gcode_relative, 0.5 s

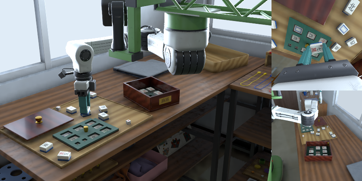R 710 117 101, 1 0 -100, 57 -82 0, 39. Base. Camera -253 926 675, 60 -70 -38, -76 -65 -1

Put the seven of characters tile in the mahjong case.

G91 G1 X-25.3 Y-142.4 Z12.3 A0.2 B0.3 C16.4 S28.0
